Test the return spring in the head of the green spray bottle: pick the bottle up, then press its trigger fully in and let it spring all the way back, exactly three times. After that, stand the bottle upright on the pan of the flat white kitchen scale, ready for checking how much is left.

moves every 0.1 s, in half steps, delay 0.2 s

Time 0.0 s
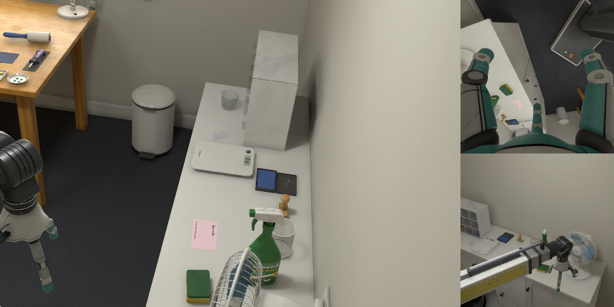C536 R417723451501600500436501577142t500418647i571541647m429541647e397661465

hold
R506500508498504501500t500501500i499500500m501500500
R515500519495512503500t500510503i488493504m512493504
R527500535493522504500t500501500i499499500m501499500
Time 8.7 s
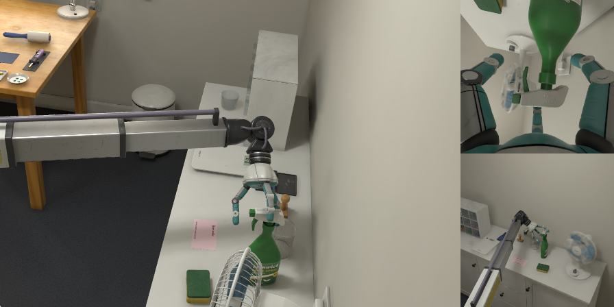C536 R544757532508564423595472487118t500433647i558534647m442534647e515718572

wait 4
R505500497500506500500t500503500i498498500m502498500
R510500495498510499500t500505500i496498501m504498501
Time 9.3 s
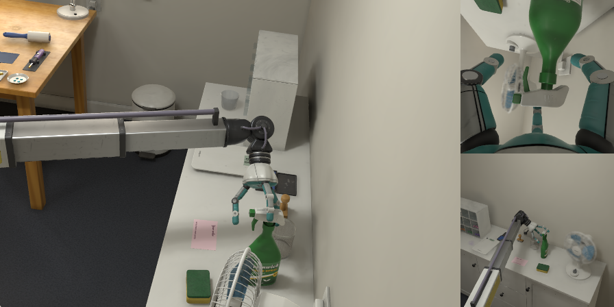C536 R543757532508564423595472487118t500433647i558534647m442534647e515718572

R514500488498512499500t500502500i500499500m500500499
R512498483500510500500t500503500i498499500m502499500
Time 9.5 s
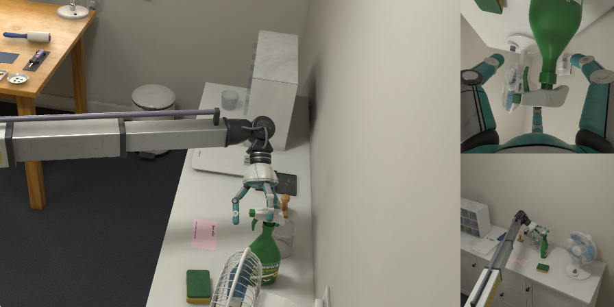C536 R544757532507564423595472486117t500434647i557533647m443533647e516718572

R506498479i498499499m503498499
R504498480500504500500i496498500
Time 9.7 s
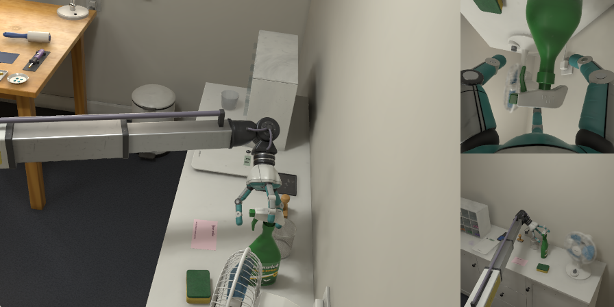C536 R545757530503563422594472481112t500437647i556532647m444532647e519718572

R502500486t500502500i497498500m504497500
R502500492t500503500i496498500m504497500
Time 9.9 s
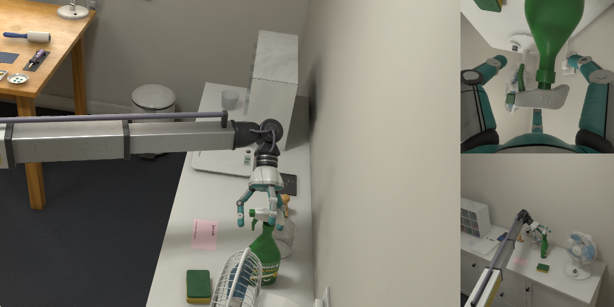C536 R546757528502564423594472479109t500438647i554531647m446532647e521717570

Ri496498500
Rt500503500i496498500m504498500
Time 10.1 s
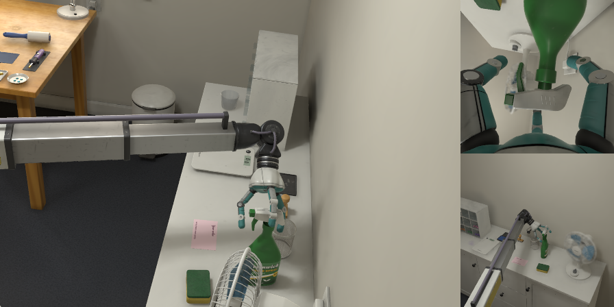C536 R546757527501563423594472478104t500439647i552530647m448530646e522717568

Rt500503500i496498500m505498500
Rt500503500i496498500m505498500
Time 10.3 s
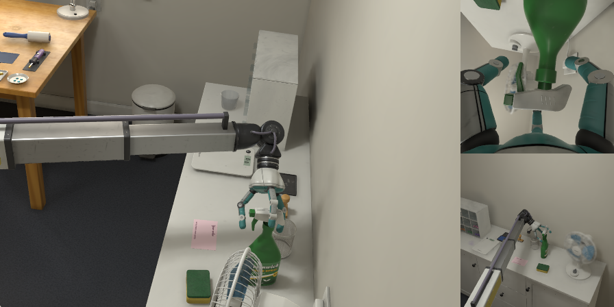C536 R546757526501563423594472479100t500441647i550529647m450528646e522718568

Rt500503500i496498500m505497500
Rt500503500i496497500m504497500
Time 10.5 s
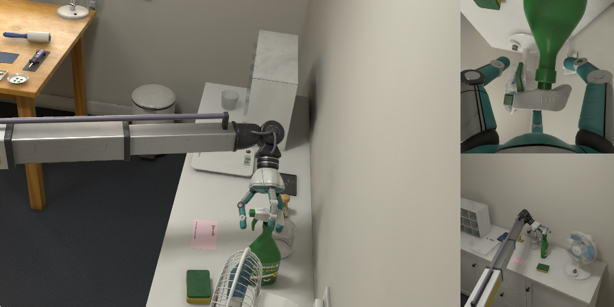C536 R546757526501563423594472479096t500443647i548528647m453527646e522718568

Rt500503500i496497500m504497500
Rt500503500i496497500m504497500
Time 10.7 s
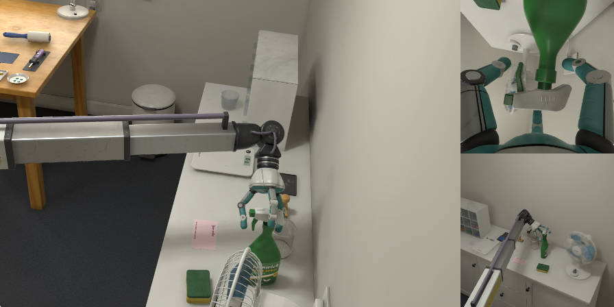C536 R546757526501563423594472479089t500445647i545526647m456525646e522718568

Rt500504500i496498500m504498500
Rt500504500i496498500m504498500
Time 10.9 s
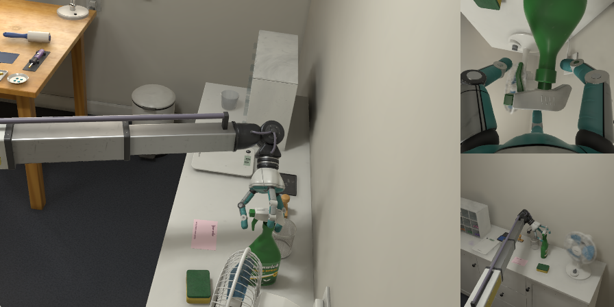C536 R546757526501563423594472479084t500447647i543525647m458524646e522718568

Rt500504500i496498500m504498500
Rt500505500i496497500m504498500
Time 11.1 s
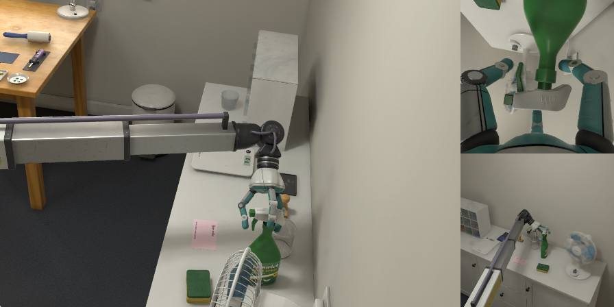C536 R546757526501563423594472479081t500448647i541524647m460523646e522718568

Rt500505500i496497500m504498500
Rt500505500i495497500m504498500
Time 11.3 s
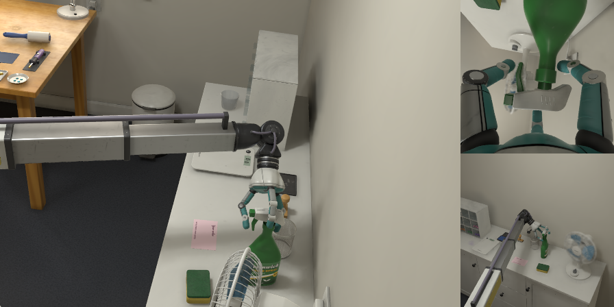C536 R546757526501563423594472479074t500452647i538522647m463521646e522718568

Rt500505500i499500500m504498500
Rt500506500m504498500
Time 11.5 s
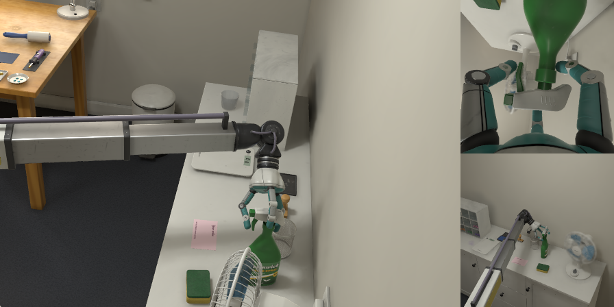C536 R546757526501563423594472479069t500455647i537521647m465520646e522718568

Rt500500499m504498500
Rm504497500
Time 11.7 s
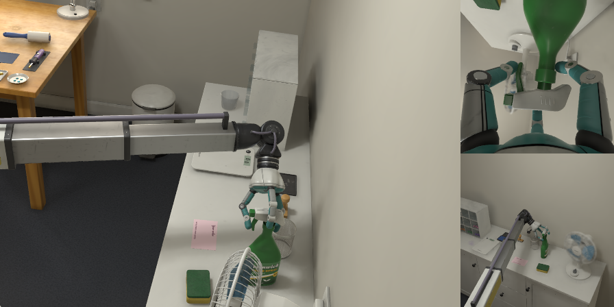C536 R546757526501563423594472479066t500457647i536521647m467519647e522718568

Rm504497500
Rm504498500
